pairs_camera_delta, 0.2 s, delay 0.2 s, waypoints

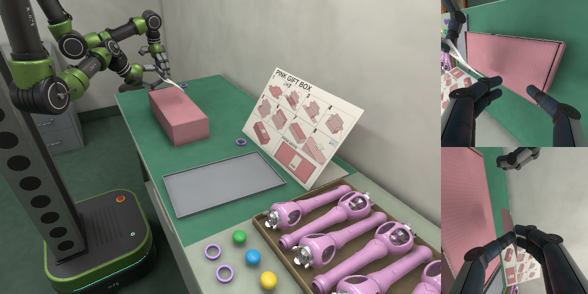R -244 -287 1107, 83 -2 55, 27 -86 -43, 0, tips 0 -6 143, 12 7 145, -12 6 145. L -268 -347 1254, 31 95 8, -43 6 90, 39, tips 0 29 145, 12 -28 147, -12 -28 147. Base. Camera 628, 0 -81 -58

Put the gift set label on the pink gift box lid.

R: position x=+0 y=+0 z=+0 rotation rx=-0.3 ry=-0.1 rz=+0.1 thumb thumb_x=+0 thumb_y=+8 thumb_z=-4 index index_x=+0 index_y=-11 index_z=-6 middle middle_x=+0 middle_y=-9 middle_z=-4 | L: position x=+0 y=+0 z=-1 rotation rx=+0.1 ry=+0.0 rz=+0.0 grip=+1 thumb thumb_x=+0 thumb_y=+1 thumb_z=+0 index index_x=+0 index_y=+0 index_z=+0 middle middle_x=+0 middle_y=+0 middle_z=+0 | base forward=+4 left=+10 turn_left=-0.4
